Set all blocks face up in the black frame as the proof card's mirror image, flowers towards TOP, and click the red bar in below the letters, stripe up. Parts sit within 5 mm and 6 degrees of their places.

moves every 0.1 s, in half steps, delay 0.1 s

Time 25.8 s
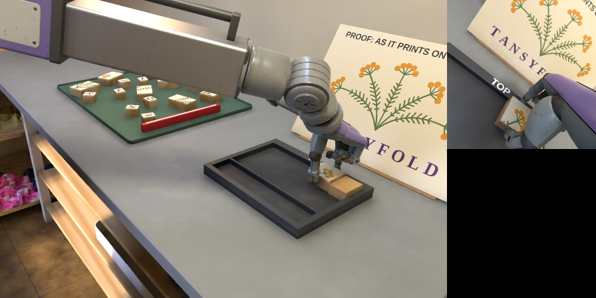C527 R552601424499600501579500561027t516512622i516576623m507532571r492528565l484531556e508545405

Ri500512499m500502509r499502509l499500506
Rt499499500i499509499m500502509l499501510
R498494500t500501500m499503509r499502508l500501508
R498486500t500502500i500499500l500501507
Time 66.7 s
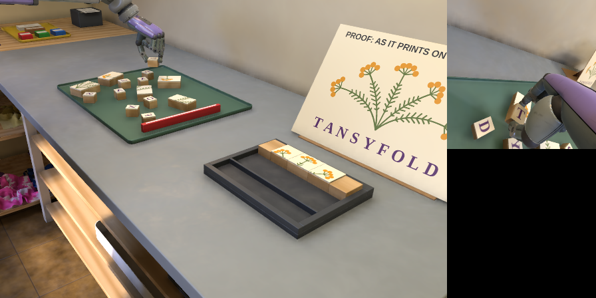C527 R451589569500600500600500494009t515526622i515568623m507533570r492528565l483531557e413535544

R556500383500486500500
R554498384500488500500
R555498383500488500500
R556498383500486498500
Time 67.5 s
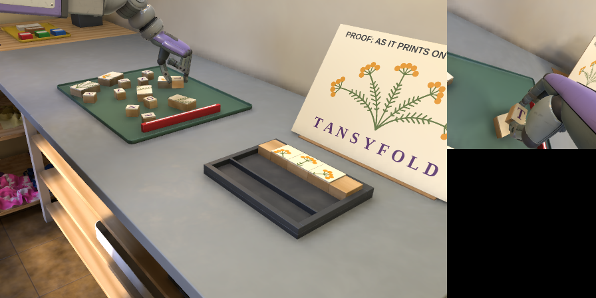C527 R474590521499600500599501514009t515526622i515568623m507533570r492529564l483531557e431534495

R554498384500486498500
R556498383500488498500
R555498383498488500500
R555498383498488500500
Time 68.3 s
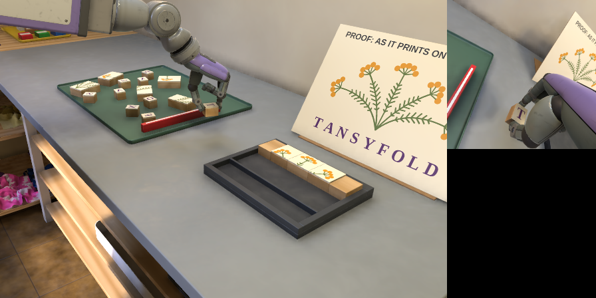C527 R497590473500600500594500533009t515526622i515568623m507533570r492529564l483531557e450534451

R552498384498488500500t502511497r499500498
R554498384498486500500
R556500387498486500500
R556500385500486500500
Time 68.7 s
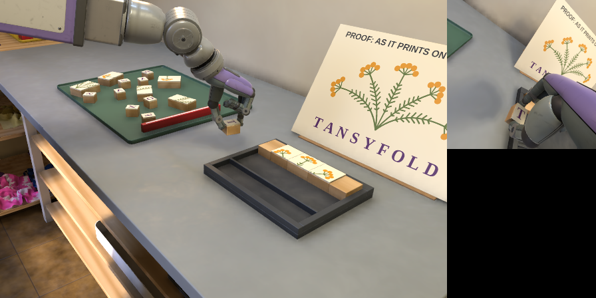C527 R508590450499600500591500542009t515526622i515568623m507533570r492528564l483531556e461534431

R554498384500486500500
R554498386498488500500
R554500386498488500500
R554500386498488500500
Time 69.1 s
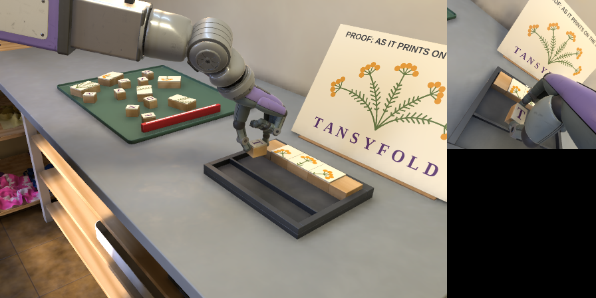C527 R520590426499600500586500551009t515526622i515568623m507533570r492528564l483531556e474535409

R554500384498486500500
R547498397498488500500
R543500411500490500500
R532506433500492500500
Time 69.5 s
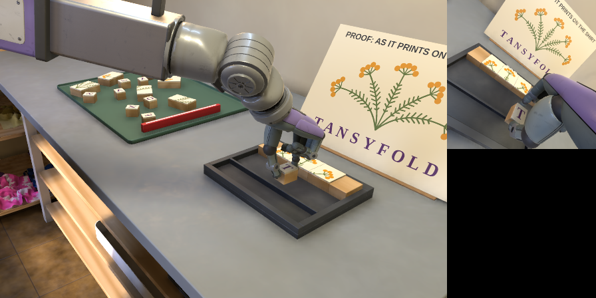C527 R530590404499600500581501558009t515526622i515568623m507533570r492528564l483531556e486535390

R524512450498494500500
R514514470
R508514481
R502508492500500498500
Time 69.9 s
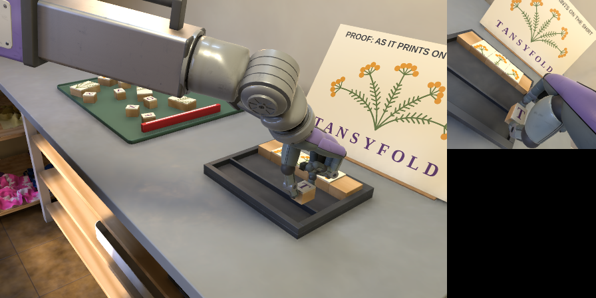C527 R534593396499600499580501560009t515526622i515568623m507533570r492528564l483531556e491538382

hold
hold
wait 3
R498500502500498500500
R497500504
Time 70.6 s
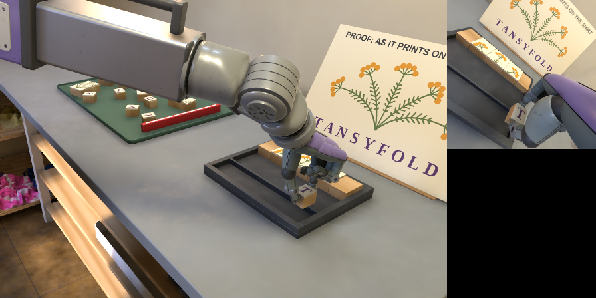C527 R534593396500600500580500561009t515526622i515568623m507533570r492528564l483531556e490538382

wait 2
R498498500
hold
R498506498502500500500
R500514498504498501500
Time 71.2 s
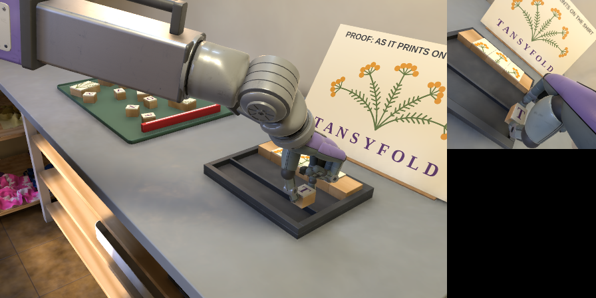C527 R534594396500600500579500561009t515526622i515568623m507533570r492528564l483531556e490539382

R500524498
R500526500
R500522500
R500516500
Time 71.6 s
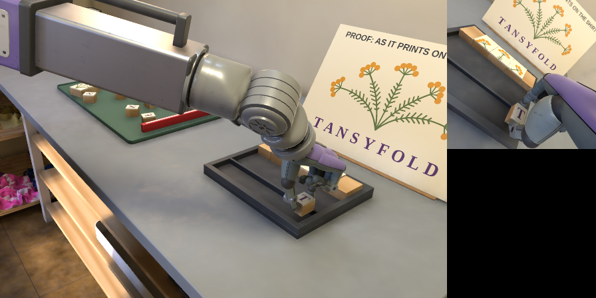C527 R534599396500600501579499562009t515526622i515568623m507533570r492528564l483531556e491544381

R504510499
R509504498t501508498i501492499r500500499
R508500500t500503500i500497500
R504498501t500499500i500501500r499500500l499500500
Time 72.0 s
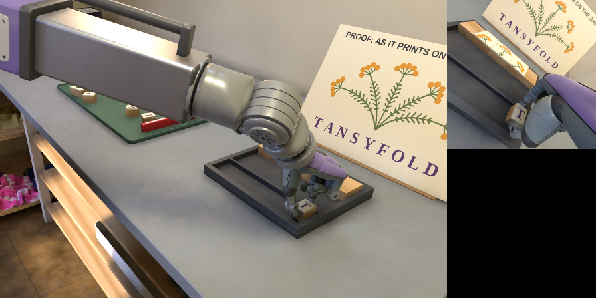C527 R536601396500600501579499562009t516526622i515568623m507533570r492528564l483531556e493545381

R502498500500500500500r499500500l499500500
Rr500500499l501500500
Rt500500499i500502500r501500500l501500500
Rt500498499i500504500
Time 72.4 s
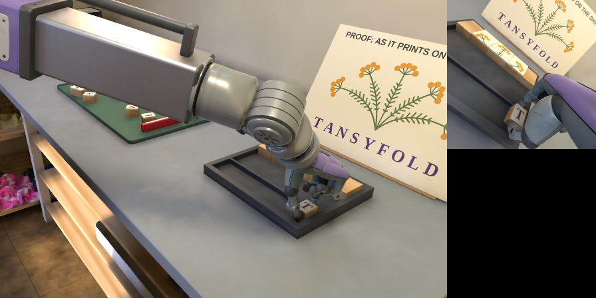C527 R536601396499600501579500562012t516524622i515569623m507533570r491528564l482531556e493545381

Rt500495500i500505500m500500504r500500503l500500502
Rt500495500i500505500m500501506r500499505l500500508
Rm499502511r499502509l500500510
Rm499501506r500501506l500501510
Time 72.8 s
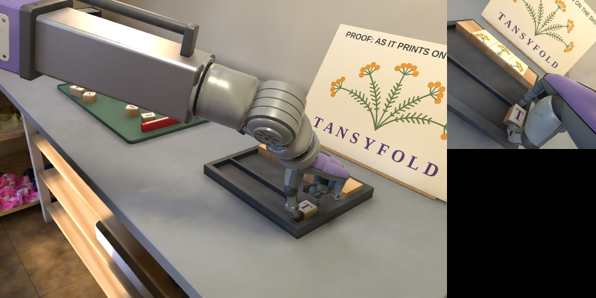C527 R536601396500600501579499562019t516519622i515575623m507533574r492528568l482531560e493545381

R498490502m499500507r500501504
R498482502t499500501m500501506r500501503
R494474507500498500500i499501500r500501503l500501502
R487470516500496500500l500501502
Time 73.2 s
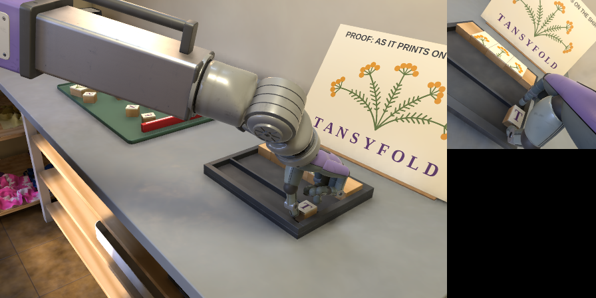C527 R536599396500600501578499562021t515518622i516576623m506534583r492530575l482532568e493543381

R472468535500490500500m500501502r499501502
R456472556500484500500m500501502l500500502
R442482576500478500500
R431492590500474500500m500501501
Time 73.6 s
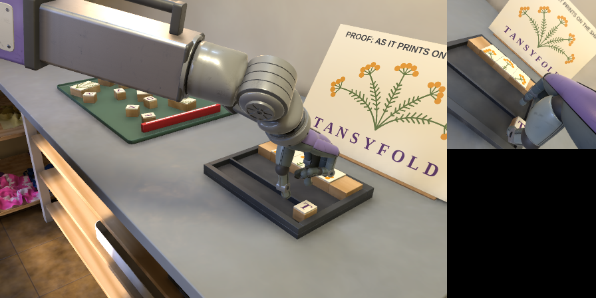C527 R529593404500600501573499568022t515519622i515577623m507535586r491531578l482532570e486538389

R424498601500472500500
R420498604502470500500
R417498606502468502500
R419498606502468502500
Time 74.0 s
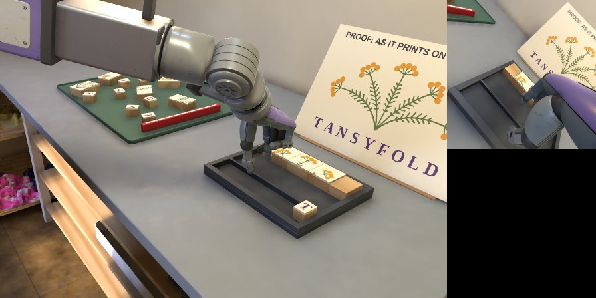C527 R514592425500600501558499582022t515519622i515577623m507536587r491531578l481532570e475537404

R419500608500468500500
R419500606502470500500
R417498608502470500500
R419498606502470500500
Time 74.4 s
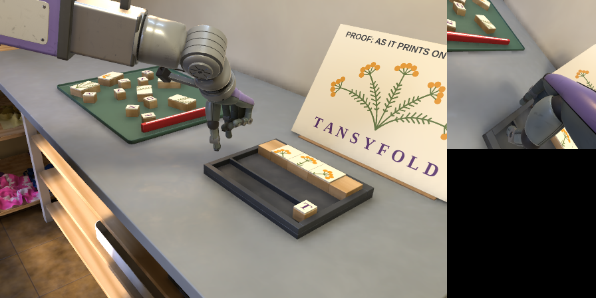C527 R497592448500600500538500593022t515519622i515577623m507536587r491531578l481532570e464537421

R419500606502470502500
R419500606502468502500
R419498606502468500500
R419498606502470500500
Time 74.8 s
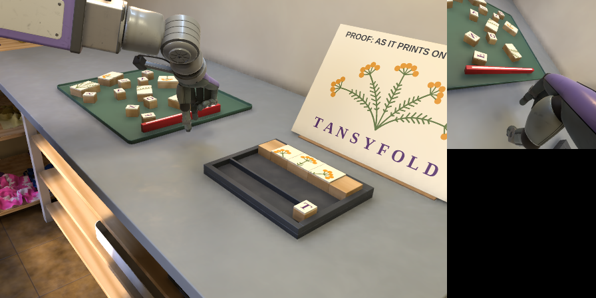C527 R480592470500600500517500599022t515519622i515577623m507536587r491531578l481532570e454536438

R419498606502470500500
R421498606502470500500
R421498606502468500500
R419500608502468502500
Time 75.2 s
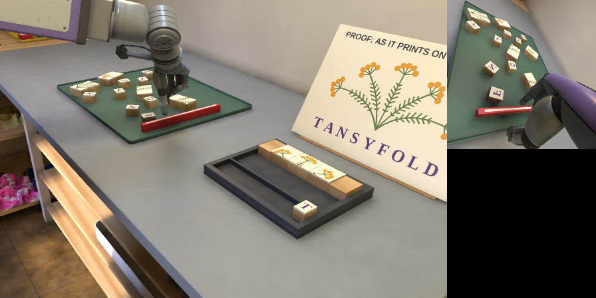C527 R463592492500600499495501600022t515519622i515577623m507536587r491531578l481532570e445536457

R419500608502470502500
R419498608502470500500
R419498608502470500500
R422498604504470501500
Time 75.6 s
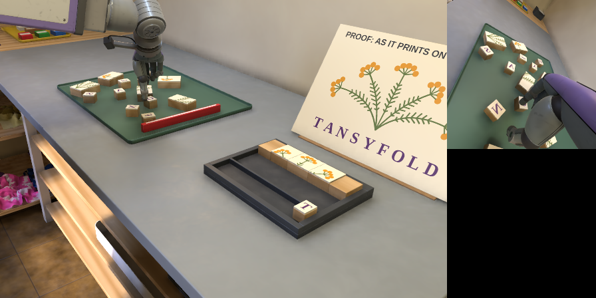C527 R446592514500600499473501596022t515519622i515577623m507536587r491531578l481532570e437536477

R430498594504472501500
R438498583502476502500
R452506564502482502500
R464512548502486500500
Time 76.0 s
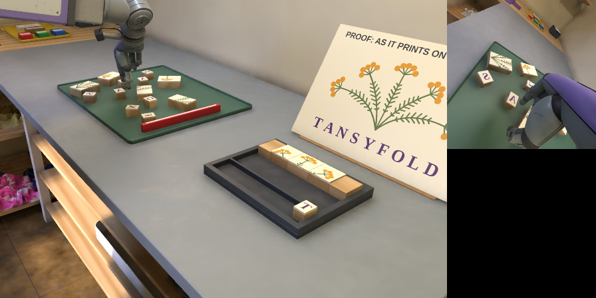C527 R432592533500600499455501589022t515519622i515577623m507536587r491531578l481532570e431537493

R478516530502492500500
R488512518502496500500
R494506507
hold
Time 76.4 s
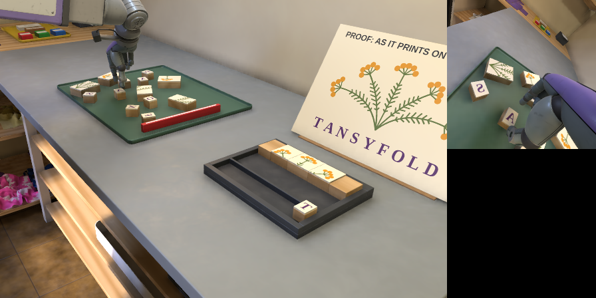C527 R428595539500600500450500587022t515519622i515577623m507536587r491531578l481532570e429539498

hold
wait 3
R503498496
hold
R503498496
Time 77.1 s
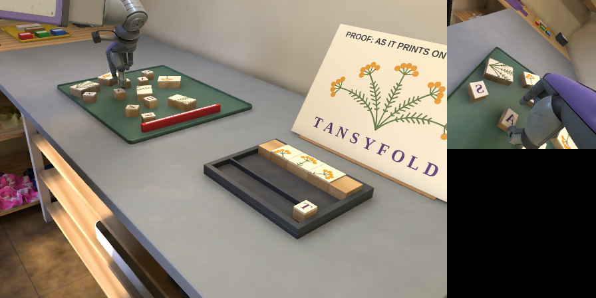C527 R428595539500600500450500587022t515519622i515577623m507536587r491531578l481532570e429539498

hold
hold
R500512498500498502500
R501524496
